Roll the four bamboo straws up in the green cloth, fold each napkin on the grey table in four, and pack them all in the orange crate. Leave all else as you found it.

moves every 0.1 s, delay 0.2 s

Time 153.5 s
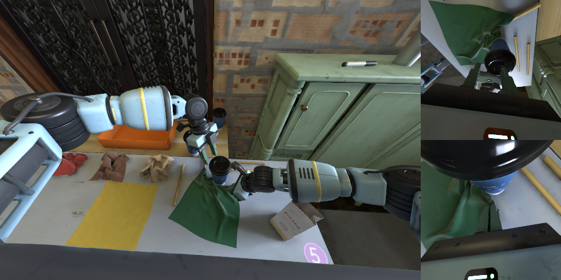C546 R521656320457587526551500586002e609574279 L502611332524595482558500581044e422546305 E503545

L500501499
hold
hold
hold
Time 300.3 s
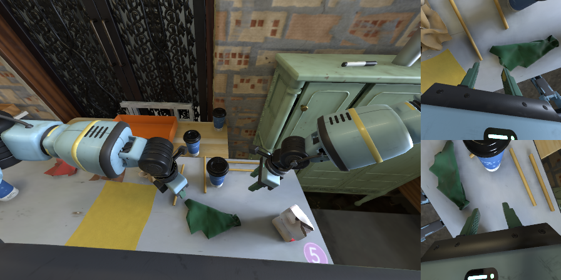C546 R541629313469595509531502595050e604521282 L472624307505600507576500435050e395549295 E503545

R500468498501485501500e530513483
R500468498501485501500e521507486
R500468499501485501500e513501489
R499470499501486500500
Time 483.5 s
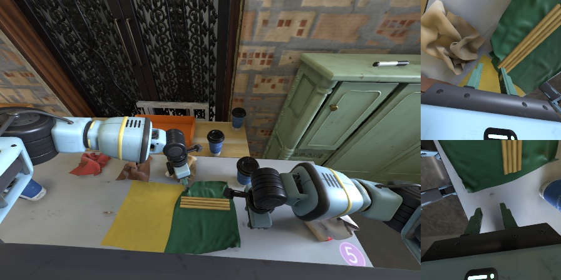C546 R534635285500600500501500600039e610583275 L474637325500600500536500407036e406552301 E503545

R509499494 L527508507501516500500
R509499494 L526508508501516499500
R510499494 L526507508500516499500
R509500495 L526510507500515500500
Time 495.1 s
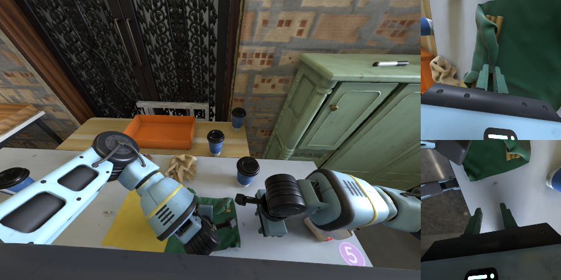C546 R541635281500600500501500600039e618581269 L497655299503582558495558418012e440571303 E503545

hold
hold
hold
hold
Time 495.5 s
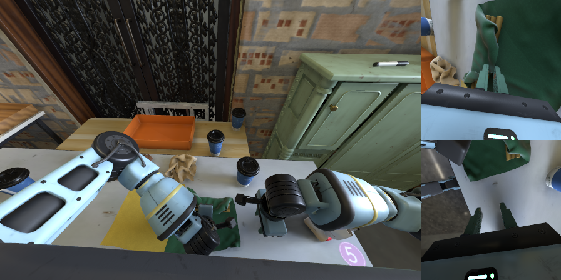C546 R541635281500600500501500600039e618581269 L497655299503582558495558418012e440571303 E503545

hold
hold
hold
hold
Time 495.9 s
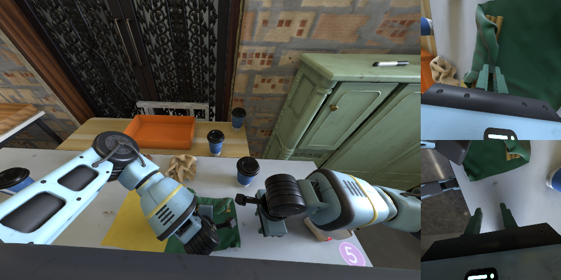C546 R541635281500600500501500600039e618581269 L497655299503582558495558418012e440571303 E503545

hold
hold
hold
hold
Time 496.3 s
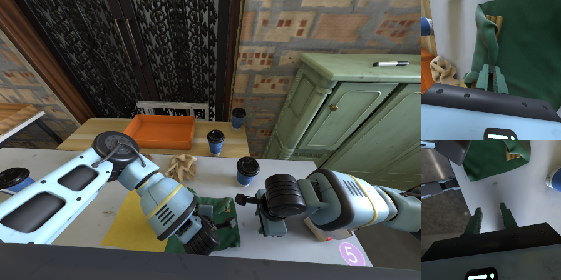C546 R541635281500600500501500600039e618581269 L497655299503582558495558418012e440571303 E503545

hold
hold
hold
hold
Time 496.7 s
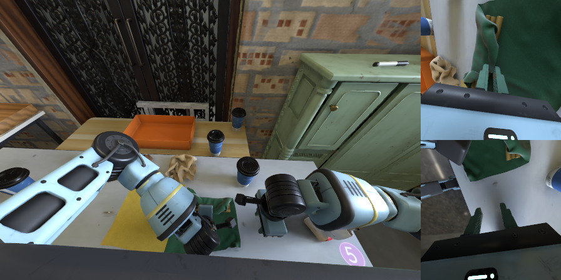C546 R541635281500600500501500600039e618581269 L497655299503582558495558418012e440571303 E503545

hold
hold
hold
hold
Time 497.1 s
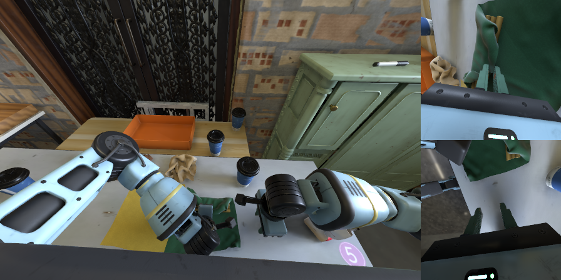C546 R541635281500600500501500600039e618581269 L497655299503582558495558418012e440571303 E503545

hold
hold
hold
hold
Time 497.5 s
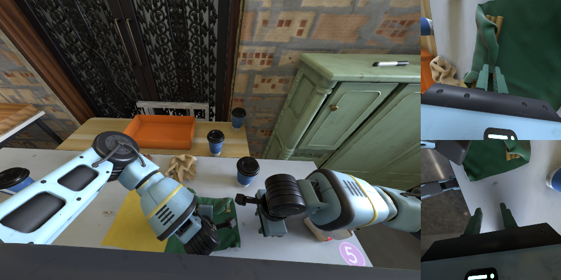C546 R541635281500600500501500600039e618581269 L497655299503582558495558418012e440571303 E503545

hold
hold
hold
hold
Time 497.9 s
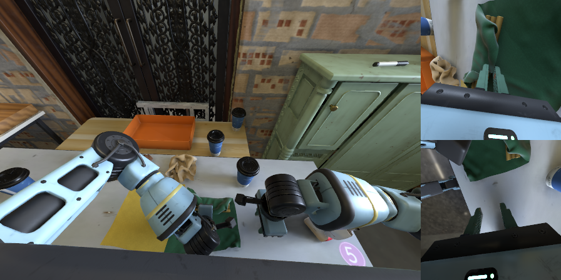C546 R541635281500600500501500600039e618581269 L497655299503582558495558418012e440571303 E503545

hold
hold
hold
hold
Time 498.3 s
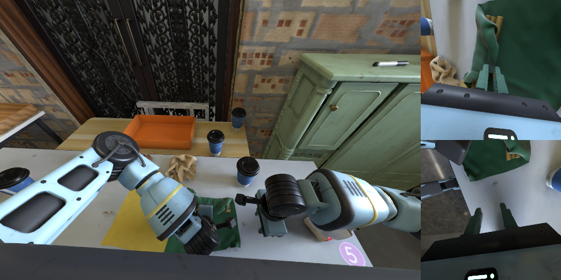C546 R541635281500600500501500600039e618581269 L497655299503582558495558418012e440571303 E503545

hold
L500500500500500500506
hold
L500499499
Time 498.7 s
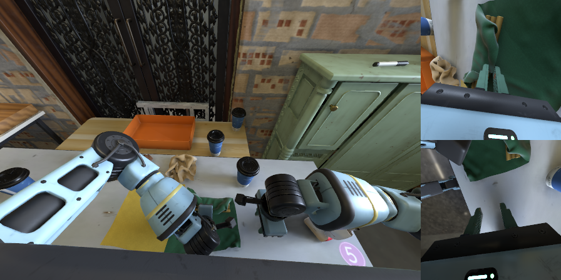C546 R541635281500600500501500600039e618581269 L497655299503582558495558418015e440571303 E503545

L500496495
L499492491
L499491490
L498490491498500500500
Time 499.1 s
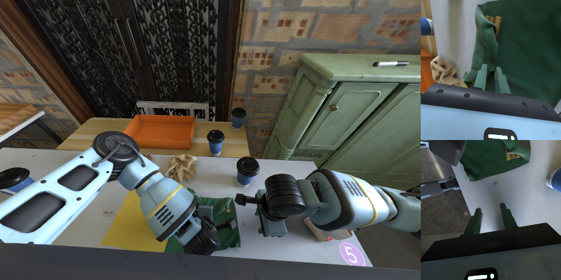C546 R541635281500600500501500600039e618581269 L497654297503582558495558418018e440571303 E503545

L491486496493500500500
L484482501488500501500e472474506
L480480504485500501500e466468505
L480479504484500501500
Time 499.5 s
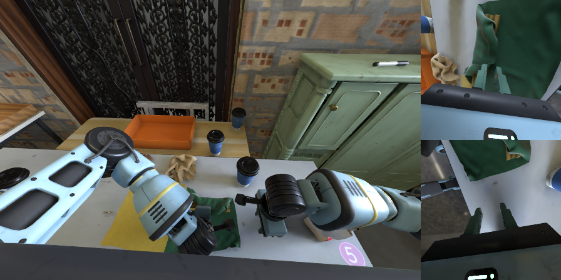C546 R541635281500600500501500600039e617581269 L494649294503585552495552415018e437568304 E503545

L480479504484500501500
L480480505485499501500
L483487510488494499500
L485494517490489499506
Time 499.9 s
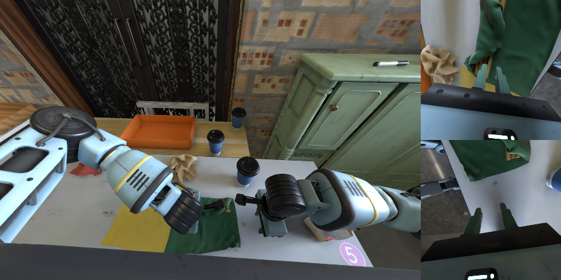C546 R541634281500600500501500600039e618581269 L486639296502595531494531405018e422555305 E503545

L485498520491487499500
L485497521492487499500
L486497521492487499500
L486497521491487499506
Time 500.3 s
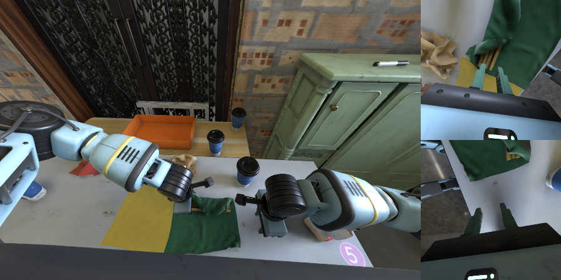C546 R541634281500600500501500600039e618581269 L480637302500598517508517402024e411550302 E503545

L486498521491487499500
L487498519492488499500
L492499511495493499500
L497499504
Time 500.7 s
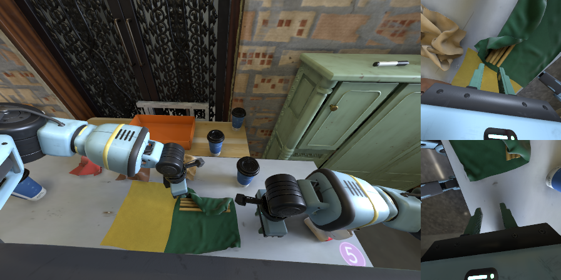C546 R541634281500600500501500600039e618581269 L473635312500600503529503404030e404549300 E503545

hold
L500500500
L500502501e502497501
L502512507500505501500
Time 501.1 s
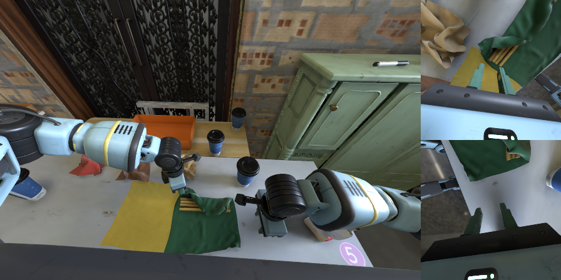C546 R541634281500600500501500600039e618581269 L472635314501600500533499406030e402549299 E503545

L505521513501511501500
L507526515500514500500
L507526516500514500500
L506526516500514500500
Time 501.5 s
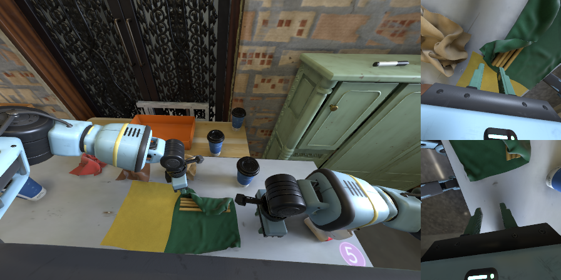C546 R541635281500600500501500600039e618581269 L473641318500600500523500403030e405551300 E503545

L506525515501513500500
L504520509501508500500
L502514502
L501511500e504504501
